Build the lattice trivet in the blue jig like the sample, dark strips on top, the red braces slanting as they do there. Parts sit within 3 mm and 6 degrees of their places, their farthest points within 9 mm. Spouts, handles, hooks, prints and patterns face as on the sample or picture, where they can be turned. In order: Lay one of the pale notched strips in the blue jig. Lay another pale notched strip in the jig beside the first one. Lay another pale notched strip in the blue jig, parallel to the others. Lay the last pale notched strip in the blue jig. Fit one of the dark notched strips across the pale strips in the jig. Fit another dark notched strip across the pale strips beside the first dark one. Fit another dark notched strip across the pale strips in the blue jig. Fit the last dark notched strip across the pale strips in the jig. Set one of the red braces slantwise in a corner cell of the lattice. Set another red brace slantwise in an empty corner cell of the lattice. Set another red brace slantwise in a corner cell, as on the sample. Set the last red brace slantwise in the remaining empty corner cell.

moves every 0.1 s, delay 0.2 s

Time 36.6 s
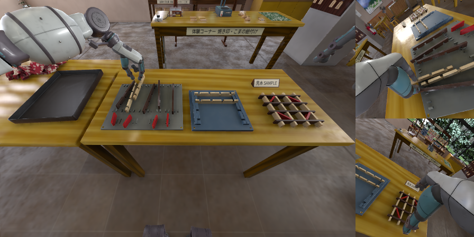C553 R615549325501600500505500600119t521486652i530630654m506630655e669535206 L443598391491600499401491490004t521459653i524424655m508446593e362541298 E503552

L506508507
L502511502500501499500i500500501
L501513500
L500513500
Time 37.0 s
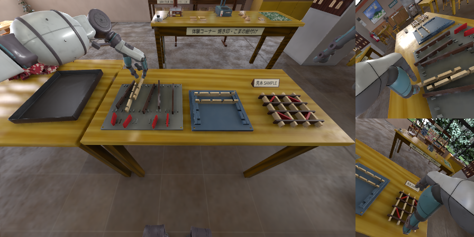C553 R615549325501600500505500600119t521486652i530630654m506630655e669535206 L447599394499600500400500494004t521459653i524424654m508446593e364545301 E503552

L500508500
hold
hold
L500501500i500503500
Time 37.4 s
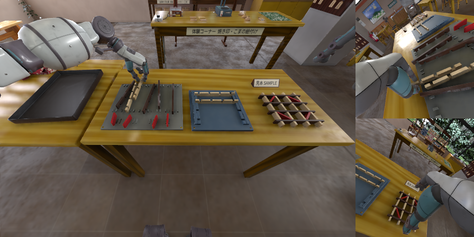C553 R615549325501600500505500600119t521486652i530630654m506630655e669535206 L447604394499600500400499495004t521459653i524424655m508446593e365547301 E503552

L500502500t500496501i501507500
hold
Lt500496500i501507499
Lt500499499i500503499
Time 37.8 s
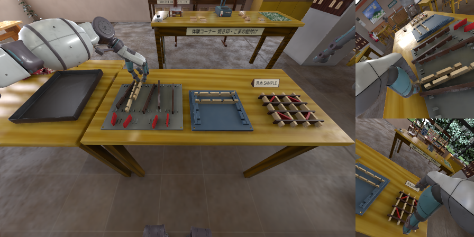C553 R615549325501600500505500600119t521486652i530630654m506630655e669535206 L447604394499600500400499495000t521457653i524429656m508446593e365547301 E503552

L500499500t501495498i501505498m500500499
L500493500t501491497i501508497m500500496e498494498
L500484500t501489497i502510497e499490500
L501470499500499500500m500500496e498487499
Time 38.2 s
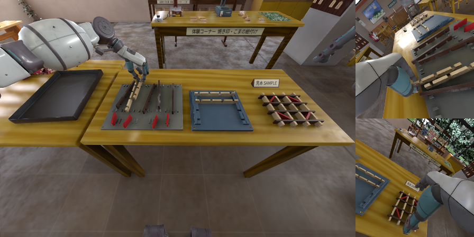C553 R615549325501600500505500600119t521486652i530630654m506630655e669535206 L447604394499600500400499495000t521456653i525431655m508446592e365547301 E503552

L505462497500497499500m500500496e497484498
L519467488500492499500m500500496
L534477478499486500500m500500496
L540487474499483500500
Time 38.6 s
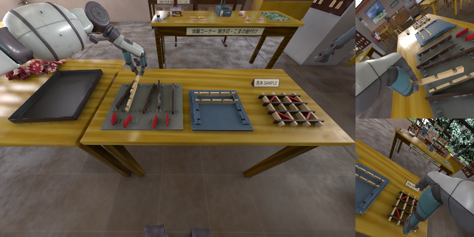C553 R615549325501600500505500600119t521486652i530630654m506630655e669535206 L449591393500600500400500491000t521455653i525431655m508445586e364542300 E503552

L539491475500482499500m500500496e491487491
L537495476500481499500
L535496477500481499500m501500497
L533497478500482499500m500499498
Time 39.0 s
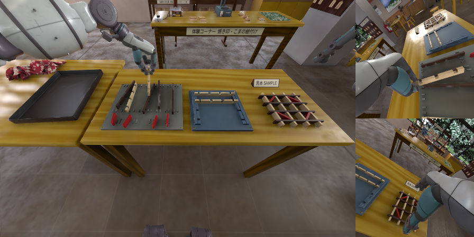C553 R615549325501600500505500600119t521486652i530630654m506630655e669535206 L465586382500600499406499466000t521455653i525431655m508445582e361537297 E503552

L532497479500482499500e503487502
L531498480500481499500e505487504
L531498480500481499500e507488506
L530499480499482499500e512490510
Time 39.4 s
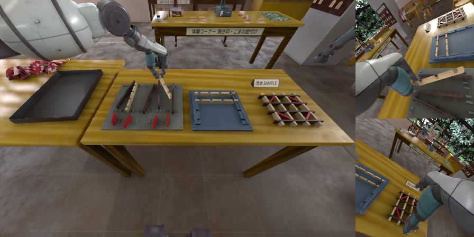C553 R615549325501600500505500600119t521486652i530630654m506630655e669535206 L479585373500600499419500442000t521455653i525431655m508444579e361531297 E503552

L530499480499482499500e515489512
L530500480500481499500
L531499480500481499500
L531501480499482500500
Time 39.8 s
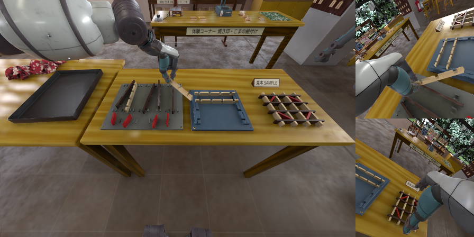C553 R615549325501600500505500600119t521486652i530630654m506630655e669535206 L492584364502600499437500422000t521455653i525431655m508444579e366526301 E503552

L531501480499482500500
L532501480500481500500e536492523
L533502479500481500500e541491524
L534502478500481500500e545491524
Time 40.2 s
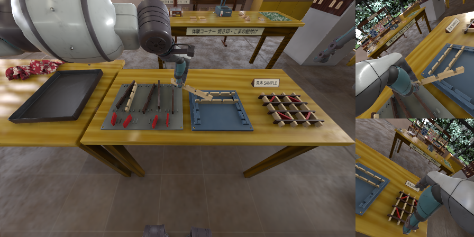C553 R615549325501600500505500600119t521486652i530630654m506630655e669535206 L504584356503600499461500408000t521455653i525431655m508444579e376524309 E503552

L535504476499482500500e551494524
L538505475499482500500e556494523
Re500499499 L539508474499482500500t502491498e561497523
L538511476500483500500e560500519
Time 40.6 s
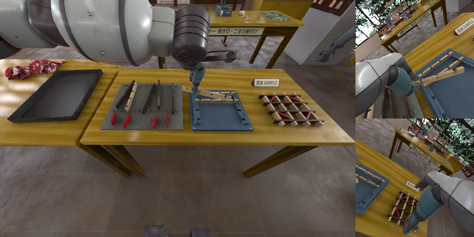C553 R615549325501600500505500600119t521486652i530630654m506630655e669535206 L519585346503600499488499401000t521455653i525431655m508444579e395520319 E503552

Re500504501 L531520479500486501500
L519518489
L506521495e513510504
L500510501500500500500
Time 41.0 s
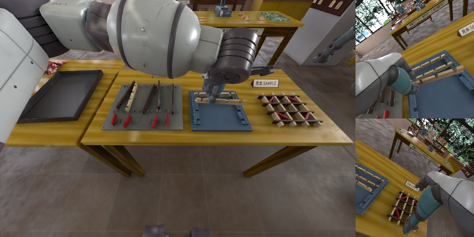C553 R615549325501600500505500600119t521486652i530630654m506630655e669534206 L533591336504600500510500401000t521455653i525431655m508444579e418522327 E503552

hold
hold
hold
L499502500501499500500
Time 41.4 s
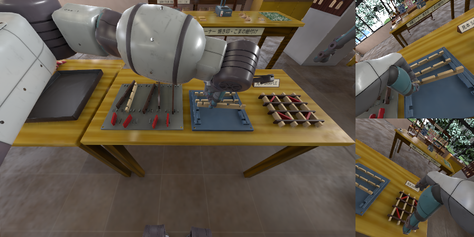C553 R615549325501600500505500600119t521486652i530630654m506630655e669535206 L534595336503600500511500401000t521455653i525431655m508444579e422524328 E503552

L499504499502498500500
L499505499503498500500
L500505499503498501500
L500505499503498501500
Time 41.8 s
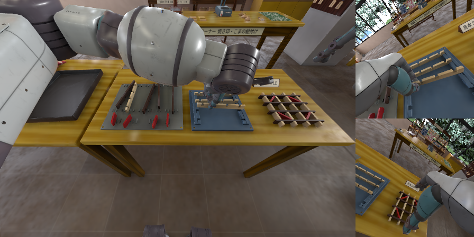C553 R615549325501600500505500600119t521486652i530630654m506630655e669535206 L533596336503600502512501401000t521455653i525431655m508444579e422525328 E503552

L500505499503498501500
L499506500
L500507500
L500507500
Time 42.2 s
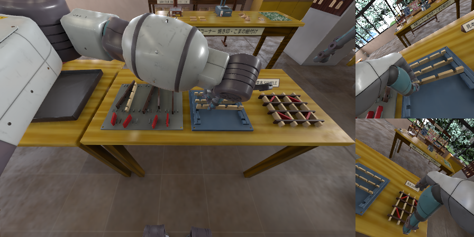C553 R615549325501600500505500600119t521486652i530630654m506630655e669535206 L533598336502600506515506401000t521455653i525431655m508444579e425526328 E503552

L501507500
L500507500500499498500
L500507500500499497500
L499505500500500498500
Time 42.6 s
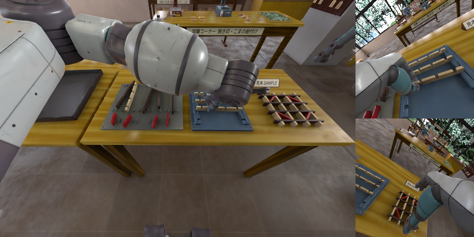C553 R615549325501600500505500600119t521486652i530630654m506630655e669535206 L533601336502600506515506401000t521455653i525431655m508444579e425528329 E503552

hold
hold
hold
L500500500t501496499i500505499
L500499500t500501500i500501500
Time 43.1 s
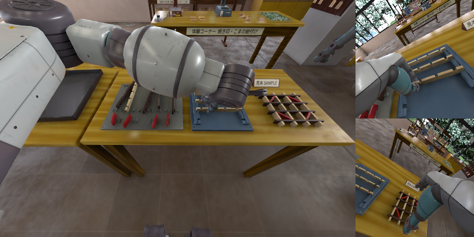C553 R615549325501600500505500600119t521486652i530630654m506630655e669535206 L533603336505600506516505401000t521455653i525431655m508444579e424530329 E503552

L500498500i500499500
L500498500e499496500
L500496500t501500500i500499500e499495500
L500494500t500501500i500499500e501494499
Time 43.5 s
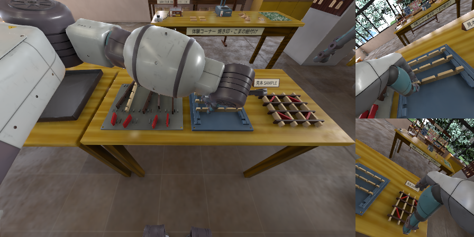C553 R615549325501600500505500600119t521486652i530630654m506630655e669535206 L533602336505600506516505401000t521456654i525430656m508444579e424530329 E503552

L500488500t500505500i499495499m500500501
L496482501500502500500i499494499m500499504
L481481504500508500500t500502500i499496500m500500506
L465482508500514500500t500499500m500502509e444487485
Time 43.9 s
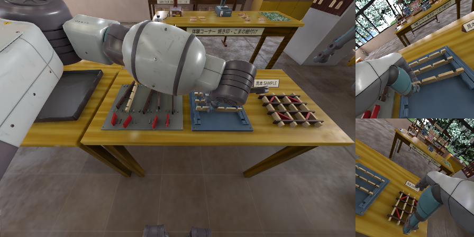C553 R615549325501600500505500600119t521486652i530630654m506630655e669535206 L533600336505600506516506401001t521458653i525428655m508444579e424527328 E503552

Re500503501 L455487510500518501500m500501507e433489478
L454492510499519501500m500499504e430494473
L458494510499519501500m500500503e433497470
Re500500500 L461498508499519501500m500500502e439503469
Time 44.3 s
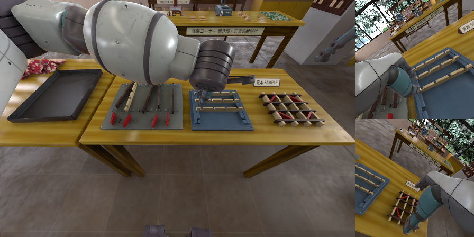C553 R615548325500600500505500600119t521486652i530630654m506630655e669535206 L521592338504600506498506400004t521460653i524424655m508446589e404521323 E503552

L463498508500520501500m500500502e444502467
L464499508500520501500m500500502
L465497509500519500500
L465498508499519500500
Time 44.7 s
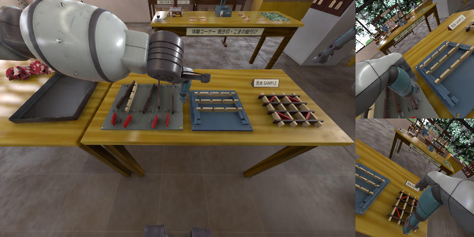C553 R615549325501600500505500600119t521486652i530630654m506630655e669535206 L504591343504600504470505405004t521459653i524424655m508445592e379522310 E503552

L465500508499519501500e463503467
L466500508500519501500e467499468
L467500508500519500500
L467500508499519501500
